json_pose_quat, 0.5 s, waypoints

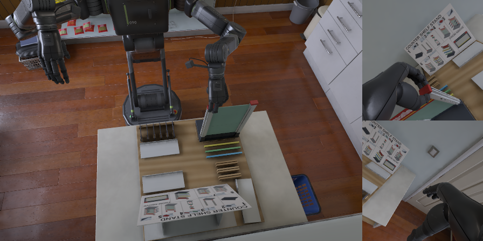R 472 -282 1317, 0 0 -100, 100 0 0, 96, tips 15 -12 123, 21 106 124, 4 106 125, -13 107 122, -28 104 102. L 610 254 1168, 3 4 -100, -100 5 -3, 15, tips 14 -31 125, 24 -62 126, 7 -61 126, -10 -43 56, -22 -42 51. Base. Camera 1096 19 1981, -47 11 -88, 15 99 4
{"right": {"position": [0.472, -0.282, 1.317], "rotation": [0.000, 0.707, 0.707, 0.001], "gripper": 0.096, "thumb": [0.015, -0.012, 0.123], "index": [0.021, 0.106, 0.124], "middle": [0.004, 0.106, 0.125], "ring": [-0.013, 0.107, 0.122], "little": [-0.028, 0.104, 0.102]}, "left": {"position": [0.610, 0.254, 1.168], "rotation": [0.026, -0.690, 0.723, 0.005], "gripper": 0.015, "thumb": [0.014, -0.031, 0.125], "index": [0.024, -0.062, 0.126], "middle": [0.007, -0.061, 0.126], "ring": [-0.010, -0.043, 0.056], "little": [-0.022, -0.042, 0.051]}, "base": [0.000, 0.000, 0.000]}

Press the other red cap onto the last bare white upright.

{"right": {"position": [0.472, -0.282, 1.316], "rotation": [0.001, 0.707, 0.707, 0.001]}, "left": {"position": [0.610, 0.254, 1.167], "rotation": [0.026, -0.690, 0.723, 0.006], "gripper": 0.029, "thumb": [0.015, -0.024, 0.125], "index": [0.024, -0.070, 0.126], "middle": [0.007, -0.069, 0.126], "ring": [-0.010, -0.042, 0.057], "little": [-0.021, -0.040, 0.053]}}
